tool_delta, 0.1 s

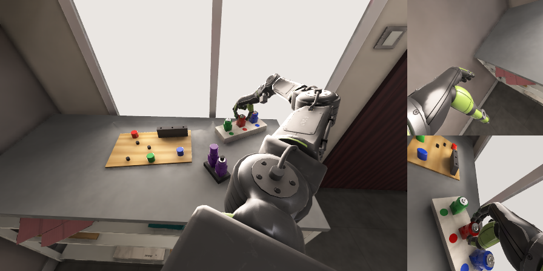R 194 482 690, -1 100 3, -89 -2 46, 33, tips 15 21 125, 24 69 126, 6 69 126, -10 40 66, -22 39 59. L -548 339 72, 0 100 0, 89 0 -46, 96, tips 15 12 123, 21 -106 124, 4 -106 125, -13 -107 122, -28 -104 102. Base. Head -63 41. Camera 571, 0 66 75, 100 0 0

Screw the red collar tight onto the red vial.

R500500500500499503485t501504499i500496500m500495500r500500500l500500500 L500500500 B500500500 E500500
